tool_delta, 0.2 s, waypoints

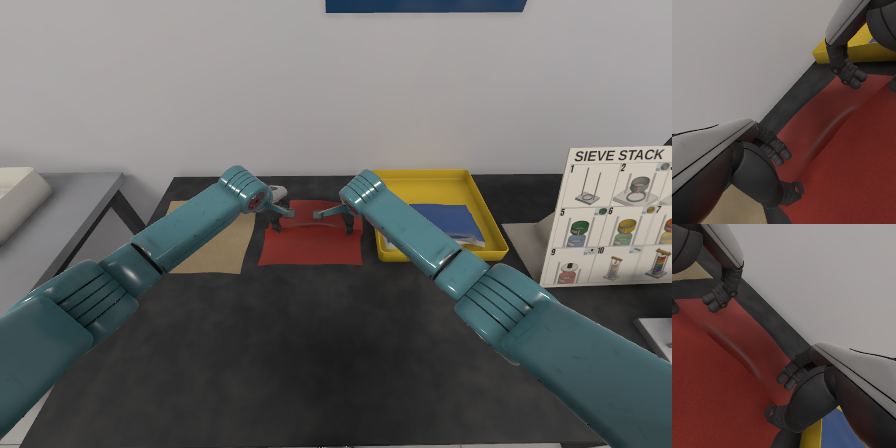R 31 543 488, 0 100 0, -3 0 100, 33, tips 15 24 124, 21 72 125, 4 72 125. L -141 542 497, 0 100 0, -13 0 -99, 35, tips 15 -23 124, 21 -72 125, 4 -73 125. Base. Head 0 48. Camera 1354, 0 74 67, 100 0 0

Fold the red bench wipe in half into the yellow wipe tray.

R500499500500500500504t500496500i500501500m500500500 L500502500500500500503t500502500i500499500m500500500 B500500500
